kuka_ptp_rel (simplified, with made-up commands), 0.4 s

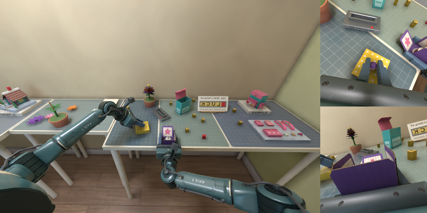R joints 53 2 -102 73 -42 -68 -68, 548 110 720, 96 27 -1, 27 -96 0, 66. L joints 33 47 -28 90 -106 62 -29, 570 263 749, 48 -49 -73, -71 -70 0, 17. Torso joints 257. Base. Camera 114 25 1203, 80 23 -56, 28 -96 0

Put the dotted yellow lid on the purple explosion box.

R: GRIP(63.6)
L: PTP_REL {A1 13.42, A2 -7.12, A3 -3.89, A4 -8.36, A5 6.33, A6 15.13, A7 4.98}
L: GRIP(11.1)
